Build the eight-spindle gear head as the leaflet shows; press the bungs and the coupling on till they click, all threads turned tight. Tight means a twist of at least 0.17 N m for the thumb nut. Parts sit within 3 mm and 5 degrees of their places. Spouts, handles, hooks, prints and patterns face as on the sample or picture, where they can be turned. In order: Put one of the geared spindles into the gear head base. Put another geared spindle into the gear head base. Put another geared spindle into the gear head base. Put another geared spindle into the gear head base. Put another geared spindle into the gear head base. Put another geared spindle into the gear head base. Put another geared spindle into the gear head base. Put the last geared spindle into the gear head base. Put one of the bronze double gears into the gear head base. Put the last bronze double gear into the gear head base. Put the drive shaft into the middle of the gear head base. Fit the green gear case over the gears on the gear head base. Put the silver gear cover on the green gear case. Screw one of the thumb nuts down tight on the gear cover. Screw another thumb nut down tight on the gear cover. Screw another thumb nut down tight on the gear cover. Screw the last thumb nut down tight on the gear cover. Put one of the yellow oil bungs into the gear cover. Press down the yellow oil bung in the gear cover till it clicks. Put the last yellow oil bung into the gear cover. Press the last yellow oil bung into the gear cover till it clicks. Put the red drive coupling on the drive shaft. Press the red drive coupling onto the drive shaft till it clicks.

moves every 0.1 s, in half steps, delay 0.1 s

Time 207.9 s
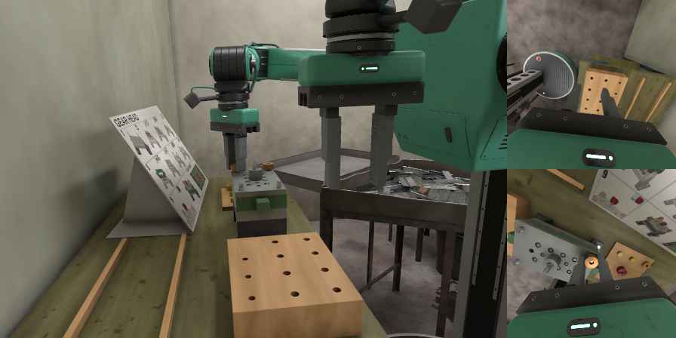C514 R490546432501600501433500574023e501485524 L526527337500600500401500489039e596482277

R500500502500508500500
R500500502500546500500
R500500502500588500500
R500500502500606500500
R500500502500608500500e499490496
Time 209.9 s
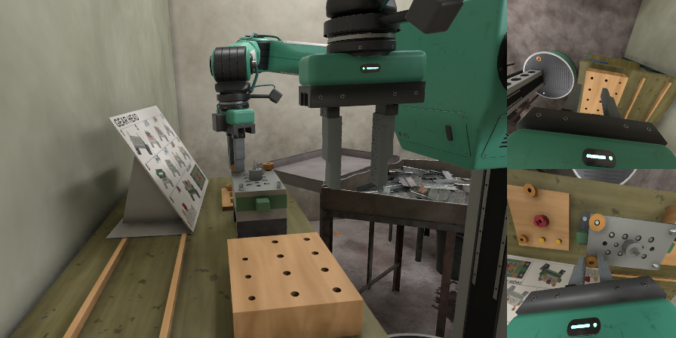C514 R490547432501600501510501400023e502478524 L526527337500600500401500489039e596481277

R498500500500608500500
R498500500500598500500e501486494
R498500502500582500500
R498500502500550500500
hold
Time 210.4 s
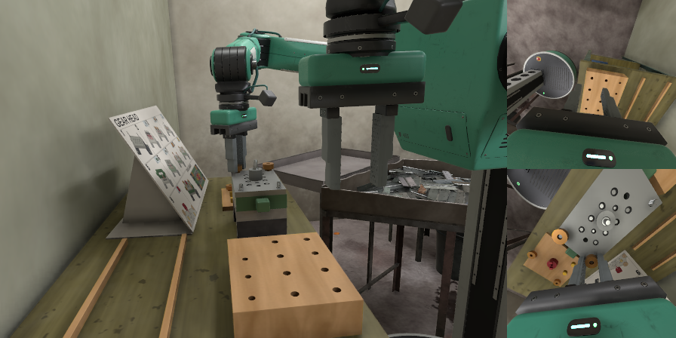C514 R490547432501600501444501417023e502476523 L526527337500600500401500489039e596481277

hold
hold
R498500502500516500500
R498500502500528500500
R498500502500522500500
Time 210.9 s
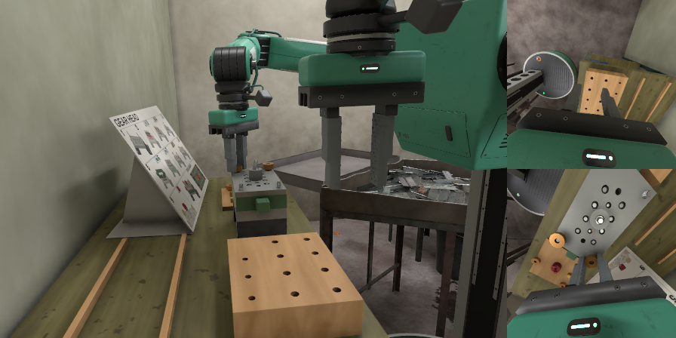C514 R490547432501600500434501425023e502476523 L526527337500600500401500489039e596481277

hold
hold
R500498502500500500500
hold
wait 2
R500498502500500500513
